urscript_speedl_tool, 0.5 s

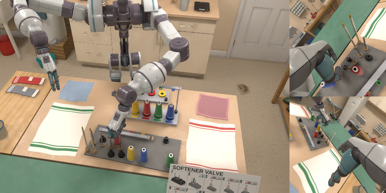R -527 1035 1208, 0 100 0, 38 0 -93, 119, tips 21 -14 152, 30 130 154, 6 130 155. L -133 1197 940, 14 99 7, 54 -13 83, 15, tips 24 -34 133, 26 -83 135, 8 -54 93. Base. Camera 1372, 1 69 72, 100 -1 0

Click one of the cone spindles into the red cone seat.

speedl(in_tool([0.000, 0.000, 0.000, 0.00, 0.00, 0.00]), a=5) # right
rq_move(0) # right
set_thumb([0.000, 0.000, 0.000]) # right
set_index([0.000, 0.000, 0.000]) # right
set_middle([0.000, 0.000, 0.000]) # right
speedl(in_tool([-0.003, -0.005, 0.009, -0.01, 0.01, -0.01]), a=5) # left
rq_move(224) # left
set_thumb([0.000, 0.000, 0.000]) # left
set_index([0.000, 0.000, 0.000]) # left
set_middle([0.000, 0.000, 0.000]) # left
set_base([0.000, 0.000, 0.000])
